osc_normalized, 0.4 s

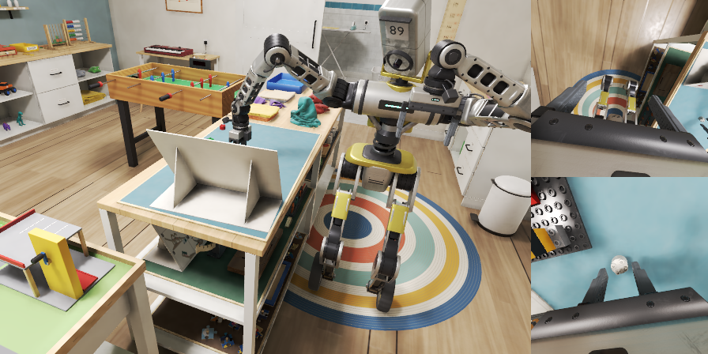R 153 -567 51, 0 0 -100, -99 10 0, 44. L 398 67 347, 0 0 -100, 0 -100 0, 110. Base. Camera 1310 -65 667, -82 -27 -50, -34 94 5

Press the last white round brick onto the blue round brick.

[0.001, 0.004, -0.133, 0.000, 0.000, 0.000, 0.21, 0.000, 0.000, 0.000, 0.000, 0.000, 0.000, -1.00, 0.000, 0.000, 0.000]
